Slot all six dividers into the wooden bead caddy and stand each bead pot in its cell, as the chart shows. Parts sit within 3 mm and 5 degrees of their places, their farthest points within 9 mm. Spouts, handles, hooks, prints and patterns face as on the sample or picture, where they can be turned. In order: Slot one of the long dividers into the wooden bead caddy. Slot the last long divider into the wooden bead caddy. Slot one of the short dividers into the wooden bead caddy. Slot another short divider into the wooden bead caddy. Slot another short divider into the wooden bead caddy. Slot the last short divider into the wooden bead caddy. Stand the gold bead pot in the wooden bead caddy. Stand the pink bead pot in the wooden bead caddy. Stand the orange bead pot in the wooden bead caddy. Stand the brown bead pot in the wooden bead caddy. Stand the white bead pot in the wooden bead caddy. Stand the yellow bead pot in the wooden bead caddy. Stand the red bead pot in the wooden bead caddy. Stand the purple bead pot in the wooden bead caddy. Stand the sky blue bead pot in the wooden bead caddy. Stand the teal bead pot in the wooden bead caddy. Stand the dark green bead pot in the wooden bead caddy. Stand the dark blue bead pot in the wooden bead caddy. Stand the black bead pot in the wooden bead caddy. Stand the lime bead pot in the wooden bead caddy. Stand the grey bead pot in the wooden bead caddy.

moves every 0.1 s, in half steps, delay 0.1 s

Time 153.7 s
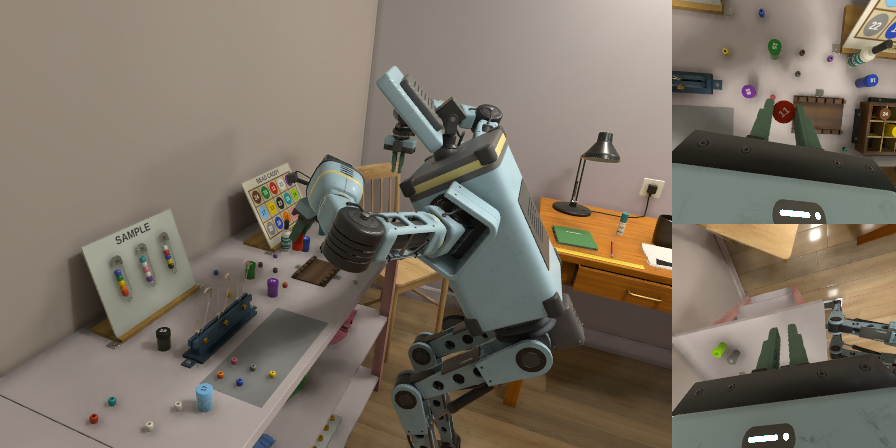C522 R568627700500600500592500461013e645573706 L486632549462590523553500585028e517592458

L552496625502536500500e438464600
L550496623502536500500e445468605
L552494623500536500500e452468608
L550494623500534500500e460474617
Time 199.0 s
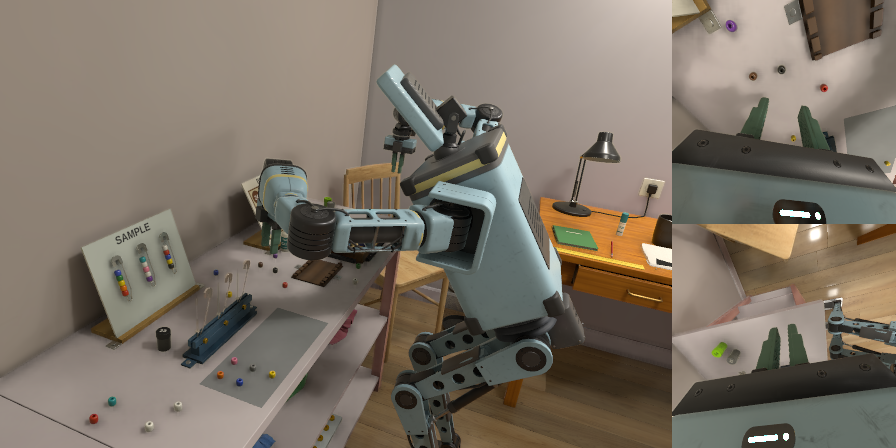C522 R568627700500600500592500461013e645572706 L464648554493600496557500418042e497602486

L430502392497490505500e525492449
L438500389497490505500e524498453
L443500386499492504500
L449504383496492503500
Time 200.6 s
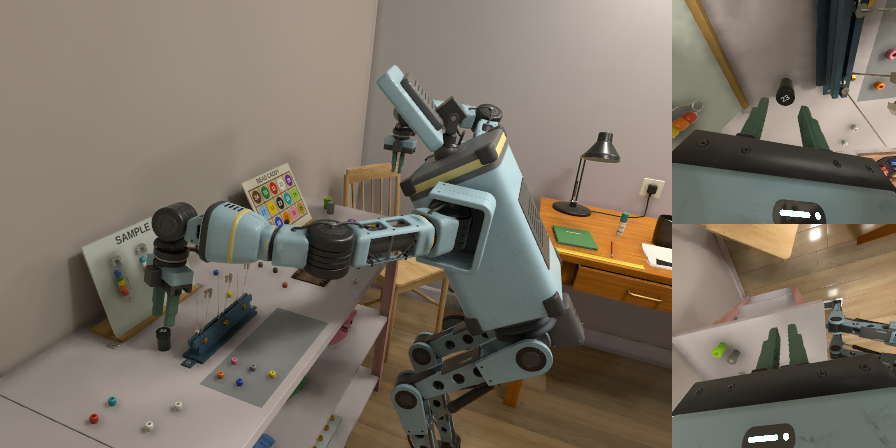C522 R568627700500600500592500461013e645572706 L422652469488599488571500430042e505603469

hold
hold
L502520500
L502540502500498500500
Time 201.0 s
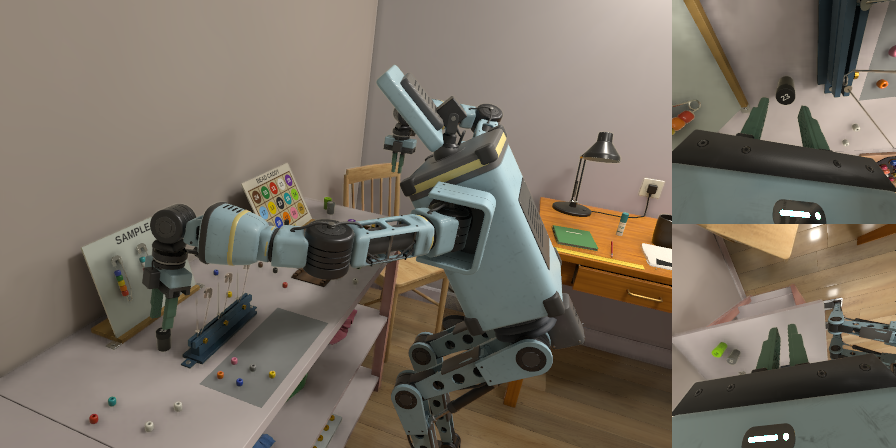C522 R568627700500600500592500461013e645572706 L422652468488598488571500430042e505604470

L500544500
L500532500
L500518500
hold
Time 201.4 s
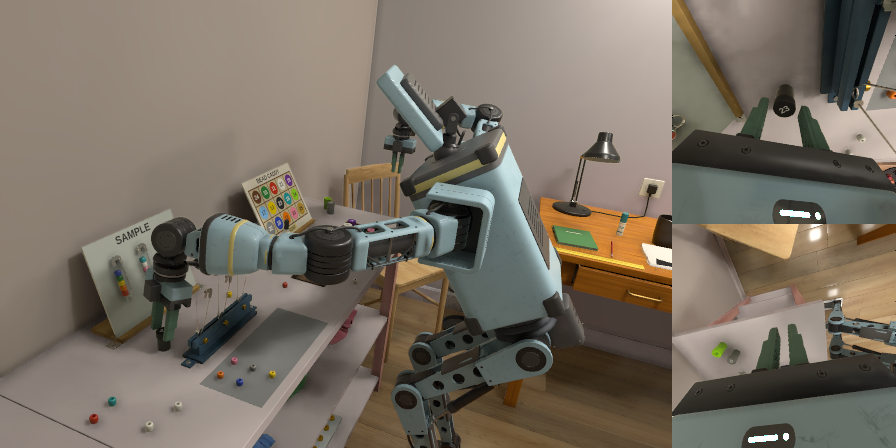C522 R568627700500600500592500461013e645572706 L422660468488598488572500430042e505607469

hold
L500500502500500500483
hold
hold
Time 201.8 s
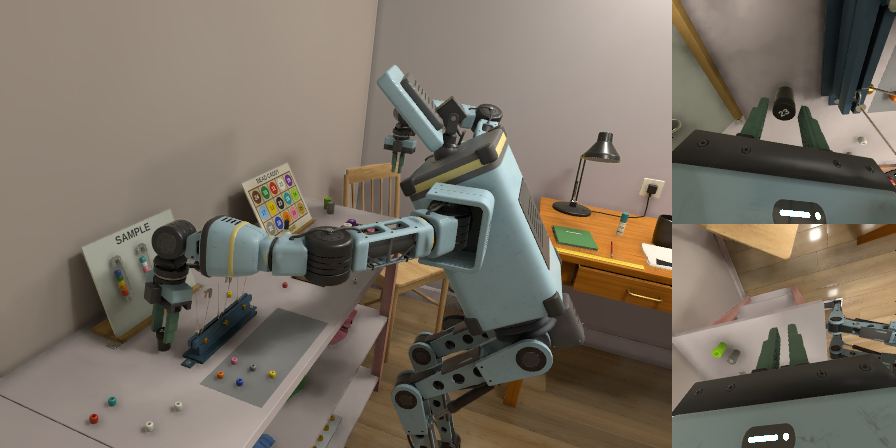C522 R568627700500600500592500461013e645572706 L422661469488598488572500430040e505607469

hold
hold
hold
L500482498500500500504
L500460498
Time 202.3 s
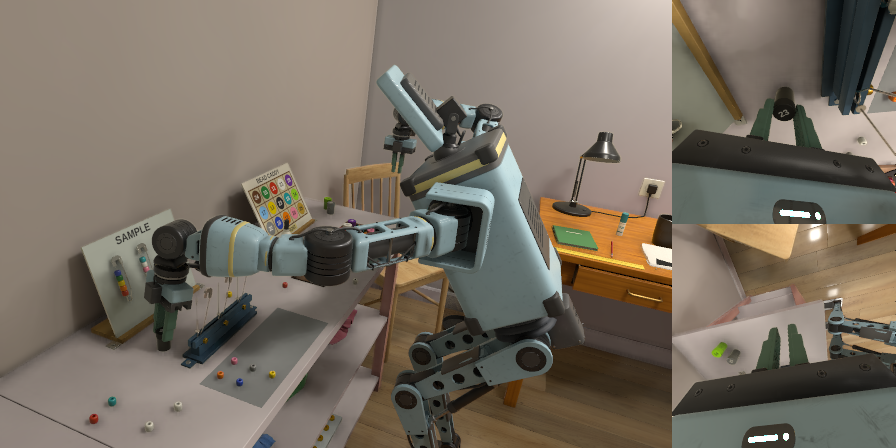C522 R568627700500600500592500461013e645572706 L422661469488598488572500430029e505607469

L500432502500494500500
L503414508500490500500
L513402528500488500500
L527404548500484500500
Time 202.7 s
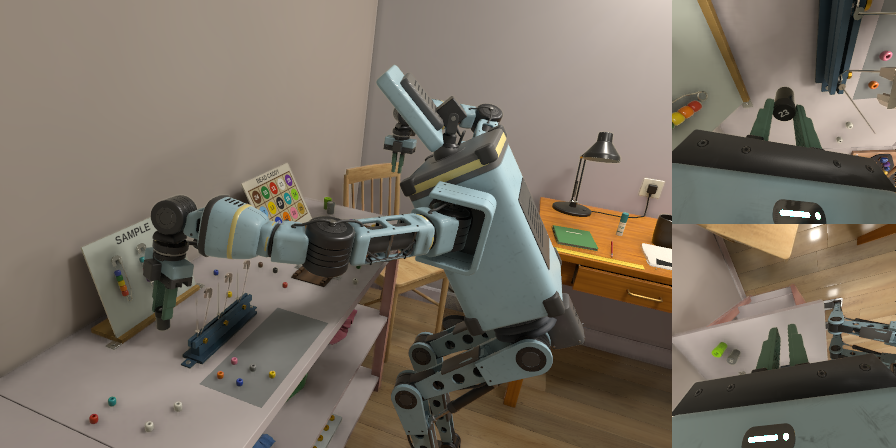C522 R568627700500600500592500461013e645572706 L422648469488599488574501433028e505602470

L539424574500482500500
L549450595500482498500
L555478606500480498500e506490497
L558494612502478500500e502494500
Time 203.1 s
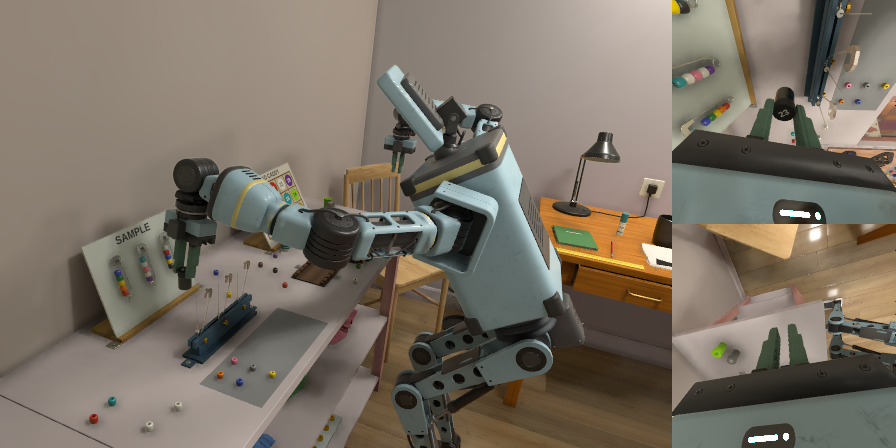C522 R568627700500600500592500461013e645572706 L431631487490598485583500444028e506597468

L560504611502478500500e495498507
L560506611502478498500
L559508614502478498500
L559510614502476498500
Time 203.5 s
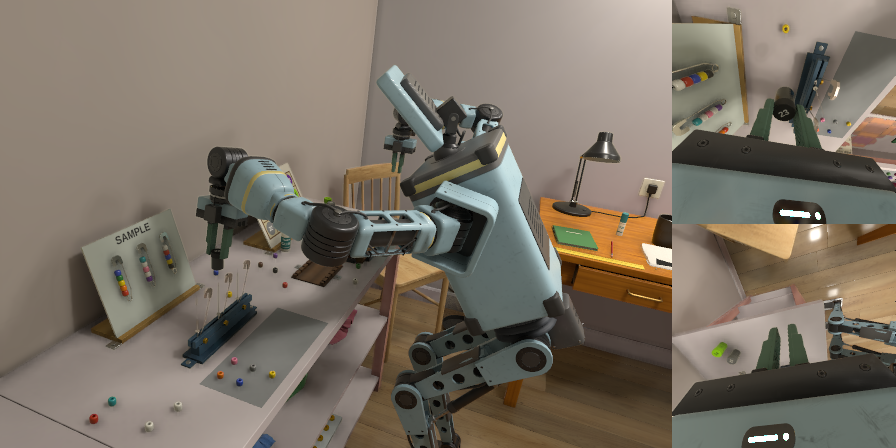C522 R568627700500600500592500461013e645572706 L442631507491598484590501457028e506596470

L561508613502476500500e479484542
L562508611500474500500e480468546
L562506609500474500500e480466550
L564506609502474498500e478476559
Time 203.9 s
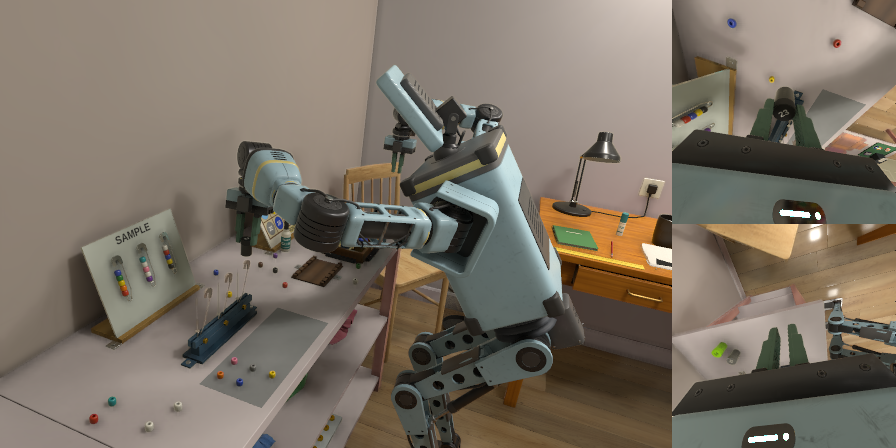C522 R568627700500600500592500461013e645572706 L456633534495598483597501476028e501593478

L569506606502474498500e482468560
L573506601500474500500e483474564
L576504598500476500500e484480568
L578508596502476500500e484492570
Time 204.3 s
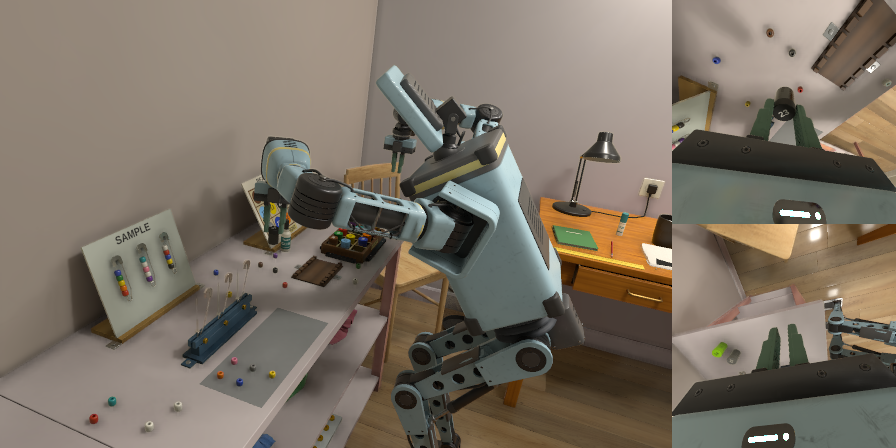C522 R568627700500600500592500461013e645572706 L471634556498598482600501494028e497587491

L580506596502476500500e488488571
L583506593502476500500
L585504593500476500500
L585504591500476500500
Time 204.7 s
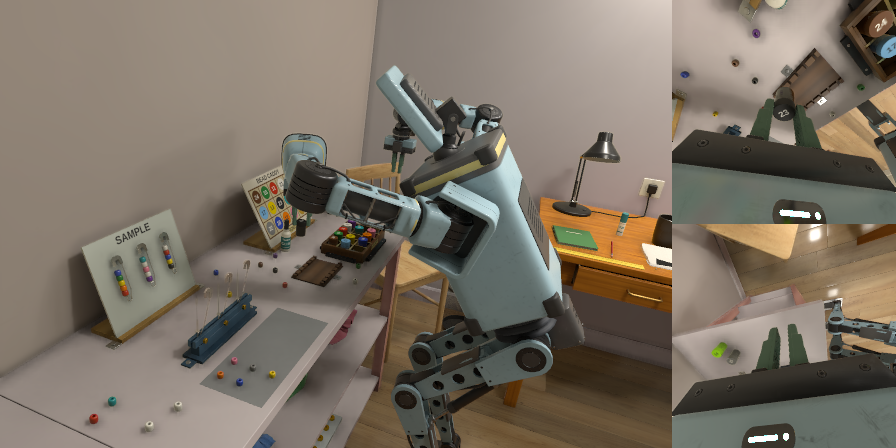C522 R568627700500600500592500461013e645572706 L486635574501599483600501509028e494584507

L585506591500478500500
L585506591502480500500e510488594
L585508591502480500500e517488595
L583510591502482500500
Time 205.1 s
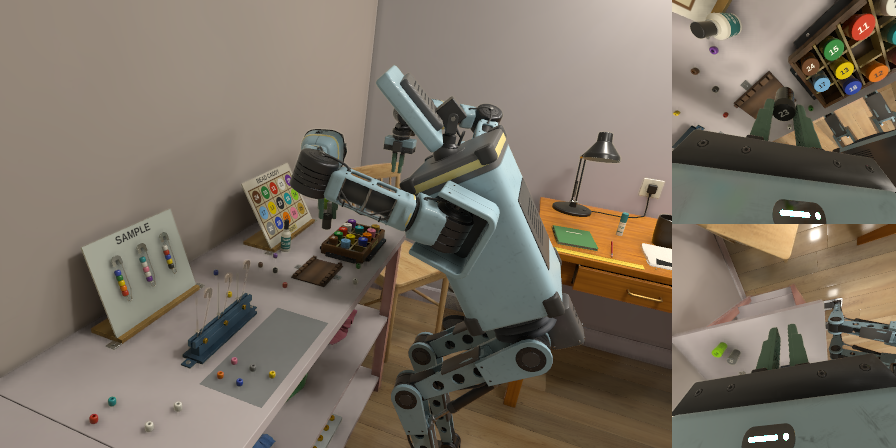C522 R568627700500600500592500461013e645572706 L507636596504598483596501527028e495583527

L581518589500484500500
L575526582500486500500
L562538566502488500500
L545544547502492500500
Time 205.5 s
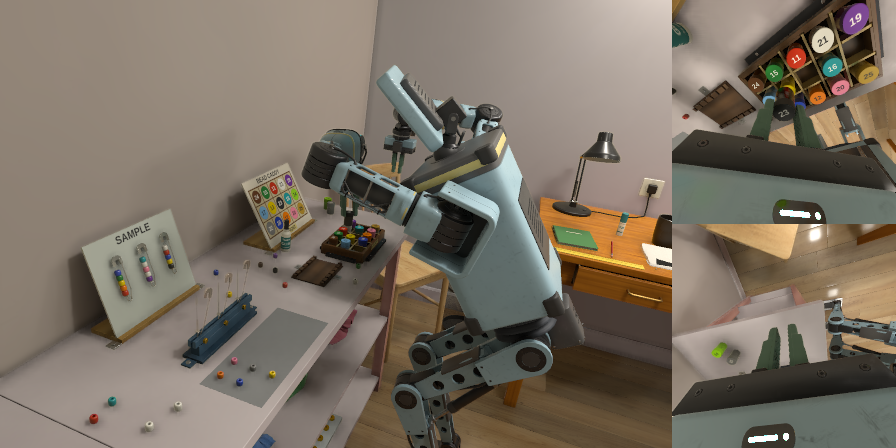C522 R568627700500600500592500461013e645572706 L524641615506598483592501538028e500583547

L525540526
L510532510
L500518502
hold
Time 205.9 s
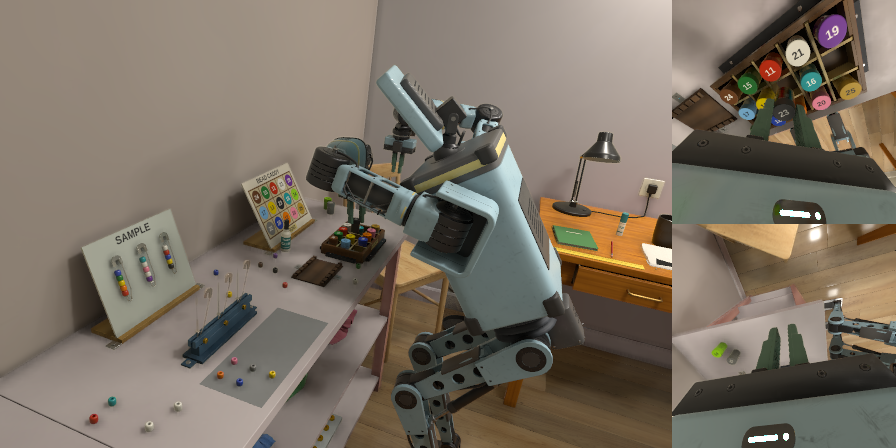C522 R568627700500600500592500461013e645572706 L529649620506599484591501540028e503587555

hold
hold
L500510500
L502522502
L502534502
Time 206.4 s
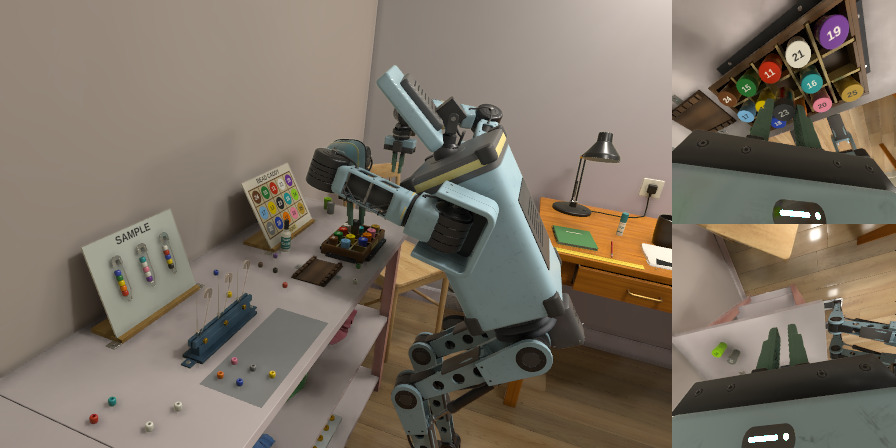C522 R568627700500600500592500461013e645572706 L529650620506599484591501540028e503588555

L500538500
L500534500
L500524500
L500514500
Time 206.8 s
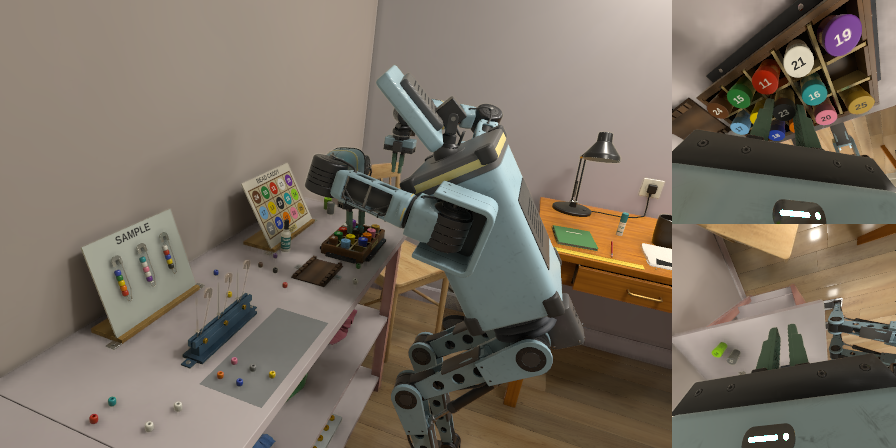C522 R568627700500600500592500461013e645572706 L529658620506599484592501540028e502592556

L500508500500500500514
L500504500
hold
hold
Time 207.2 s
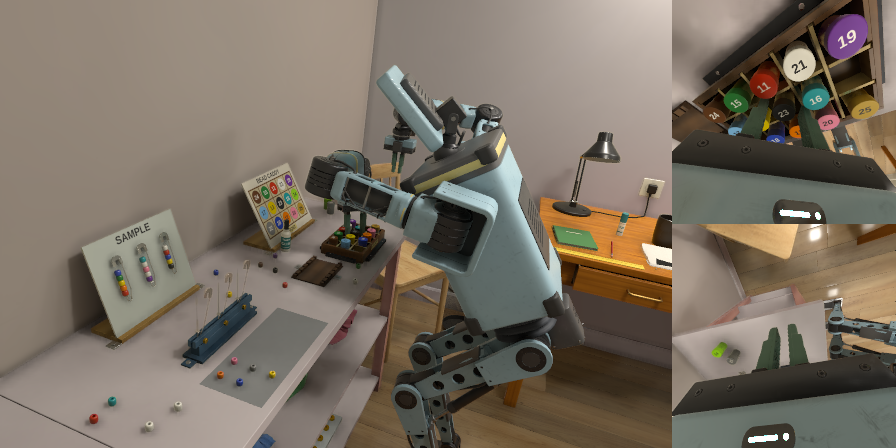C522 R568627700500600500592500461013e645572706 L529659620506599484591501540042e502593556

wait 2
R519496507 L500482500
R539494513 L500460500
R552492519e549524489 L502444500e505462495
R559492522e558490470 L500438500502500502500
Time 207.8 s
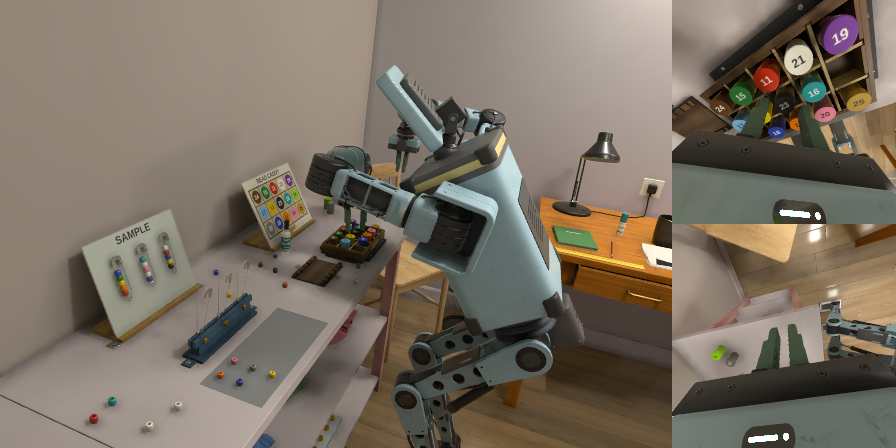C522 R574626702500600500592500461013e649576706 L529654620506599484591501540042e502591556

R563490521e561462453 L498432500
R569488524e562464448 L496416489
R574488528 L490396475502500502500
R563490523 L480398447504500501500
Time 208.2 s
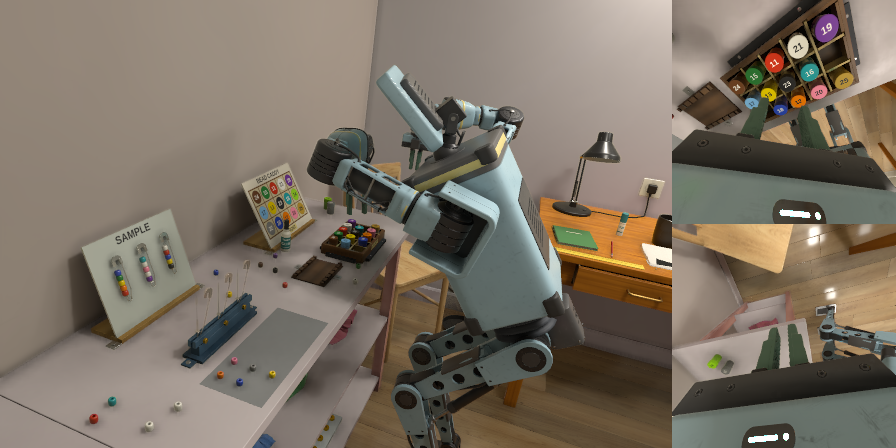C522 R587624707499600500592501461013e662572698 L528637618505599486591501540042e503582553

R543494515 L471418418504500501500
R521496506 L461448395
L459474383502500502500
L458490379504500501500
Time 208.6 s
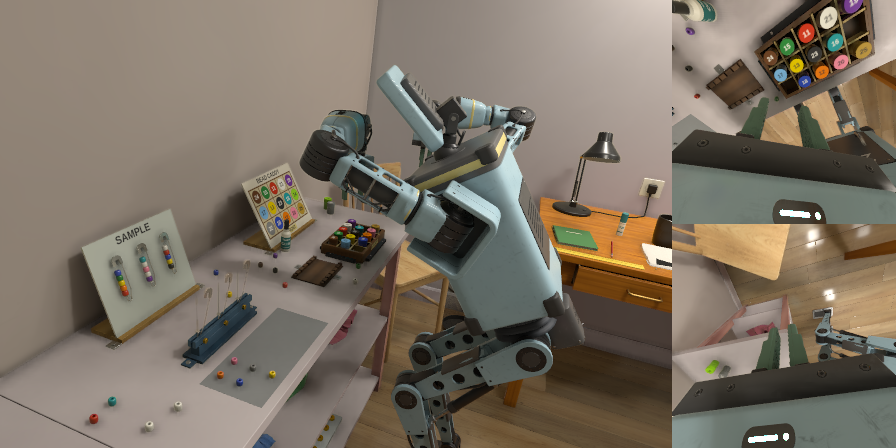C522 R595623710499600500592501461013e670570691 L522622600504599489591501540042e500574535

L458500379504500501500
L458504377504500501500e500516364
L458506377
L458504379502500502500
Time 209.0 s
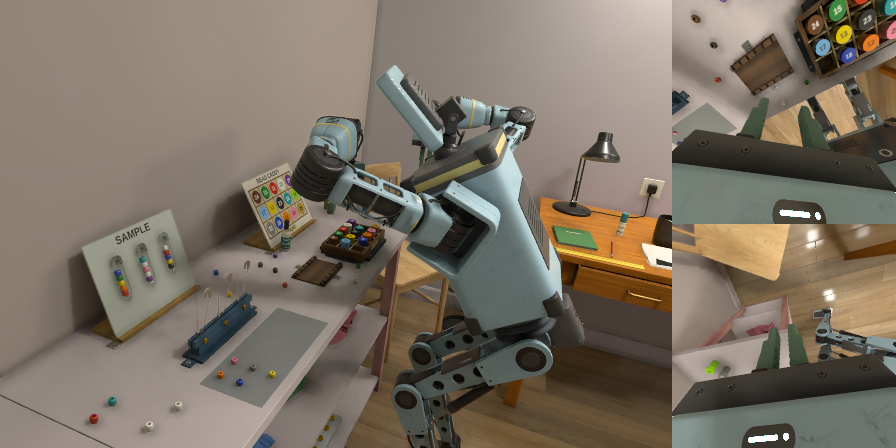C522 R595623710499600500592500461013e670570691 L514621577503600493591501540042e497576506

L458504379504500501500
L458504379504500501500
R500500500 L458504379502500502500e554536381
L456502380502500502500e563538387
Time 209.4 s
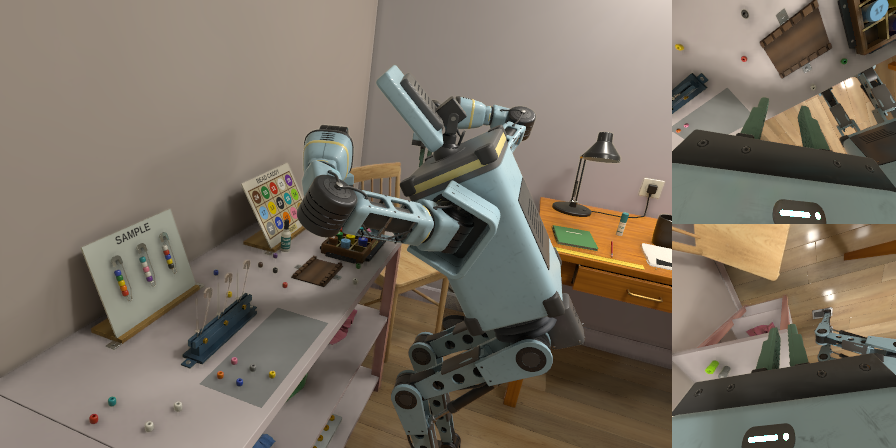C522 R595623710499600500592500461013e670570691 L504622548501600497591500540042e503584478

L456502380502500502500e568540401
L459504381502500502500e570542413
L459506385502500502500e570540425
L464510399e561532443
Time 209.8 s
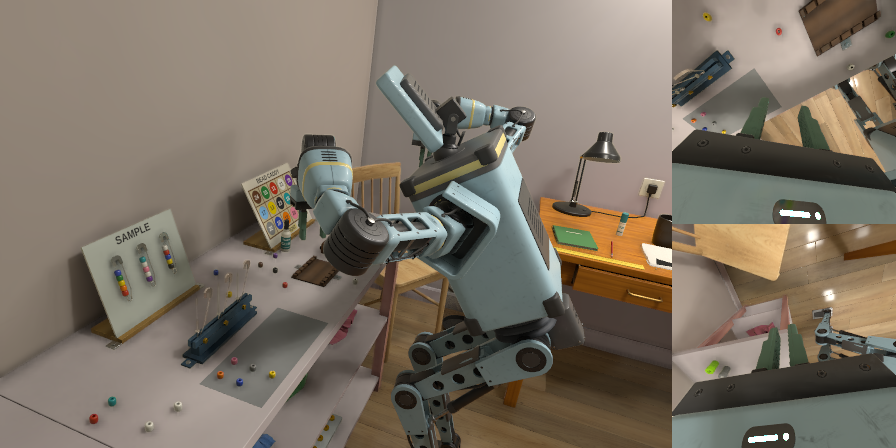C522 R595623710499600500592500461013e670570691 L495623522500600499591500540042e518593456

L471512416500500502500
L479514441
L486516464
L493512485
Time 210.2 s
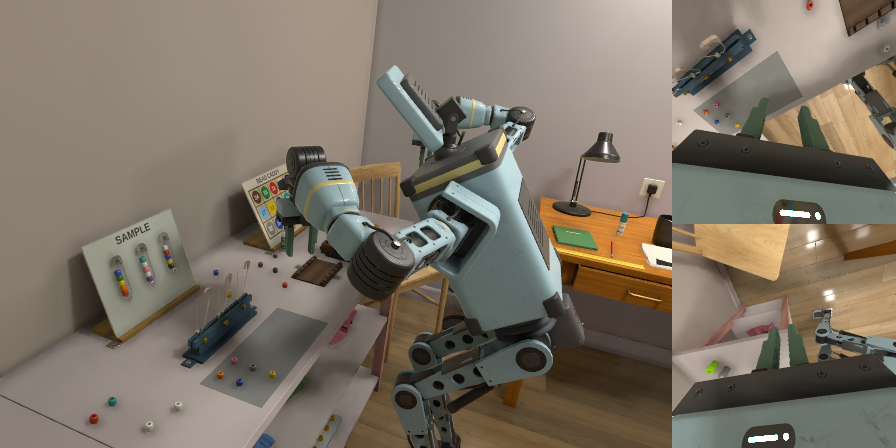C522 R595623710500600500592500461013e670570691 L490625507500600500591500540042e529599446

L497506496
hold
L500500500
R498500500
R486502498500498500500
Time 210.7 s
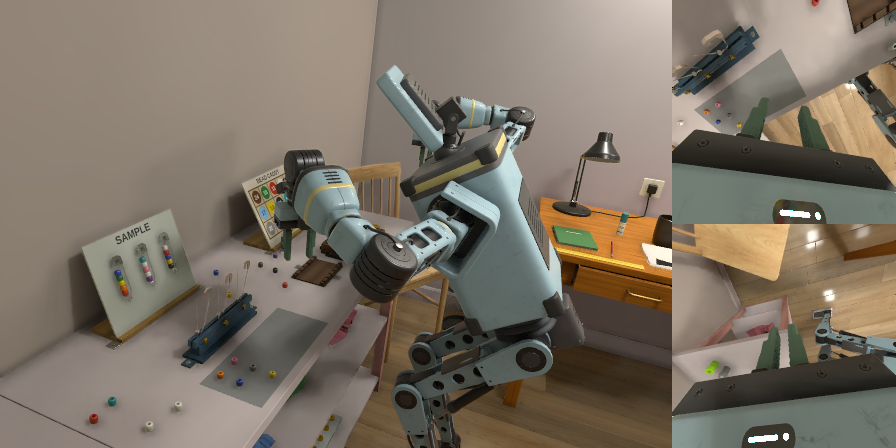C522 R595623710500600500592500461013e670570691 L489627505499600500591501540042e530600446

R469504497500494500500
R442508494500486498500
R419512492500480500529
R415512491500478500500
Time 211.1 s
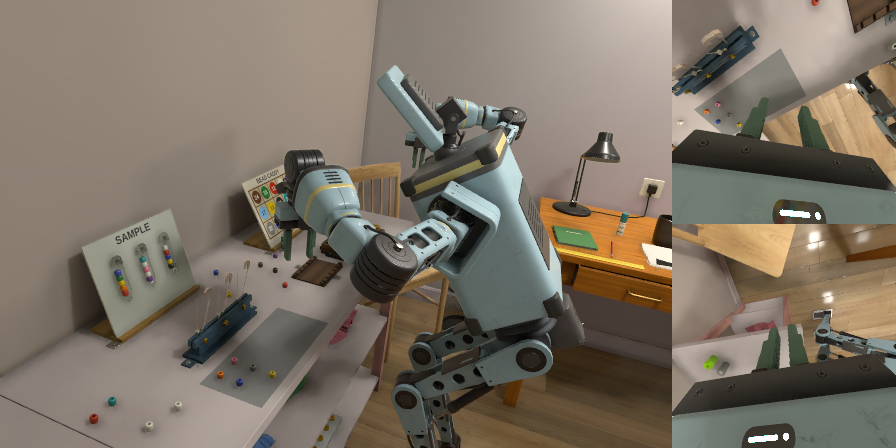C522 R589623709500600500594500466013e664572696 L489627505499600500591501540042e530600446

R426510493500478500500
R434508493500478500500e439492523
R436508493500478502500e438464507
R425508491500474502500
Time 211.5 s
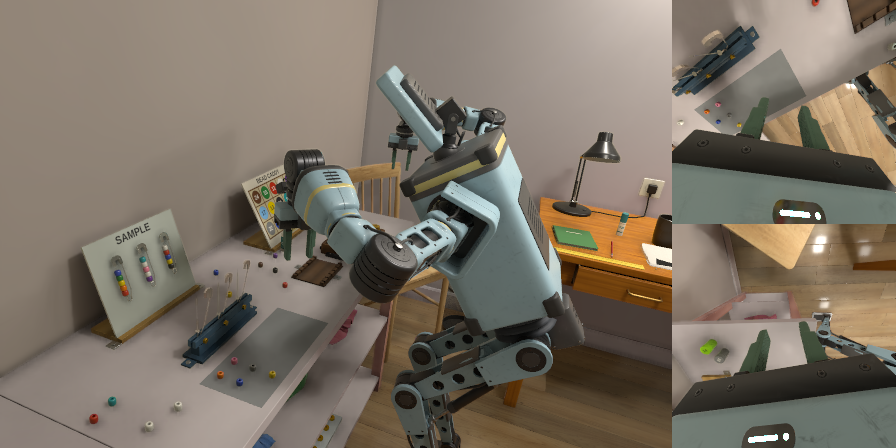C522 R571626708501600500599499484042e649575706 L489627505499600500591501540042e530600446

R417510492500470500500
R409512492500466500500
R395514490500460502500
R384516486500456502500
